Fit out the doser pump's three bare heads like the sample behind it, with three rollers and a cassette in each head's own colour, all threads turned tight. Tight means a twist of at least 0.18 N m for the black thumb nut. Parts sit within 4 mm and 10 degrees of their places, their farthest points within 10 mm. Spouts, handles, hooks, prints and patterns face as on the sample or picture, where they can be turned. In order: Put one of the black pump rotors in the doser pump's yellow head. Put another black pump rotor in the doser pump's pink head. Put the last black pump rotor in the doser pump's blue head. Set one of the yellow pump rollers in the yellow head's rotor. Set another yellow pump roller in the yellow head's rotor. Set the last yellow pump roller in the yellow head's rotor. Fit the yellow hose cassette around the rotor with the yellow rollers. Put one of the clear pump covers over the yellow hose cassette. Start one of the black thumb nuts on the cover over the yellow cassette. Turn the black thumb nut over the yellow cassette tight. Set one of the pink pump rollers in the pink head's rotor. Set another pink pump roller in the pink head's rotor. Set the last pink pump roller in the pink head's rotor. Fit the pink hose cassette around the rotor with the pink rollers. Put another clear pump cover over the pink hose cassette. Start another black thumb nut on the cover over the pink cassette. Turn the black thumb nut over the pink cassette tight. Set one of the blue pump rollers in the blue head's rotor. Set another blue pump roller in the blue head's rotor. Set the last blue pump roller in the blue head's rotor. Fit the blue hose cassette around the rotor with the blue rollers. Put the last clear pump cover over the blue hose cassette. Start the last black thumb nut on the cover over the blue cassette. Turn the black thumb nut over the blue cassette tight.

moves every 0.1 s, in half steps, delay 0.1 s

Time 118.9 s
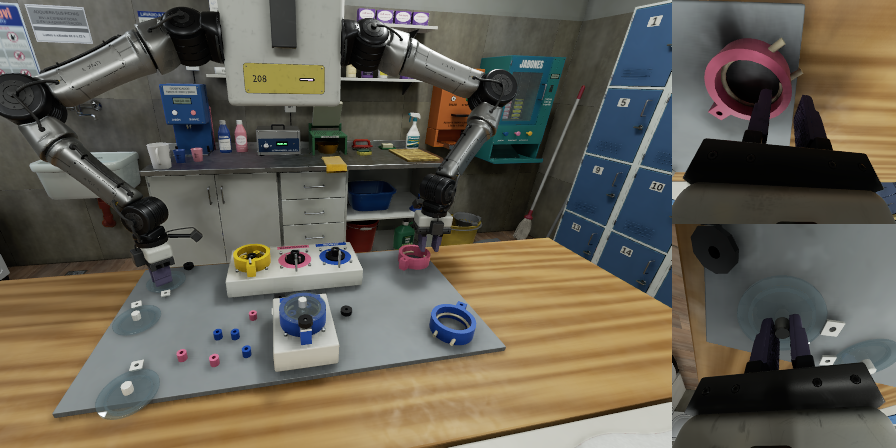C525 R390622416500600500570500429014e334517430 L570614450500600500600500502029e611508489

hold
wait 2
R502478500e494486497
R508456501500502500500e489476496 Le499496494
R528434501500504500500
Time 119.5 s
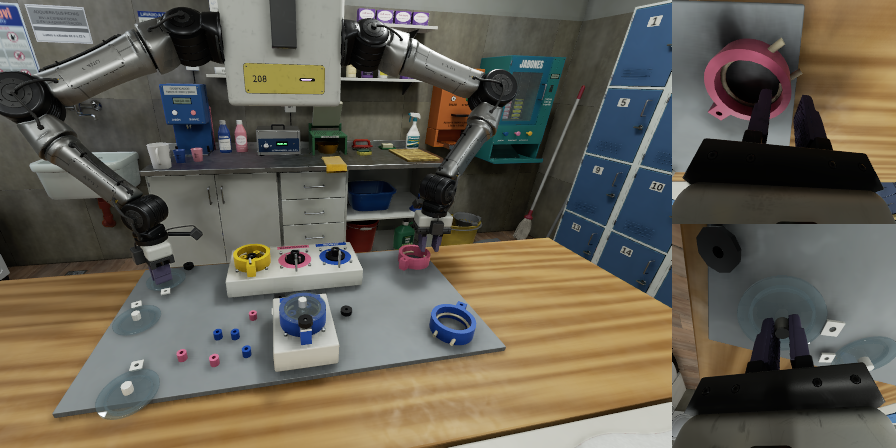C525 R391616416500600500569500428014e333515429 L570614450500600500600500502029e611508488

R550426505502506500500
R574426507500508500500
R586434510500510500500
R594444509500512500500e540522459
